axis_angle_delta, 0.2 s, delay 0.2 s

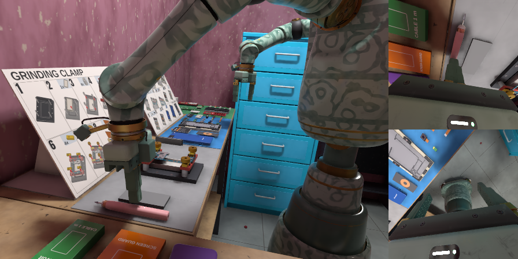R 446 -44 149, 0 0 -100, 0 -100 0, 110. L 179 701 42, -9 -6 -99, 54 -84 0, 0. Base. Camera -208 950 310, 67 -70 -27, -71 -70 7

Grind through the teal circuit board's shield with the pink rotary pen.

right position: 0.0 0.0 0.0
left position: 2.0 1.3 0.0; rotation: 0.51 -0.86 0.00 6.3; gripper: 3.2
base: 0.0 0.0 0.0
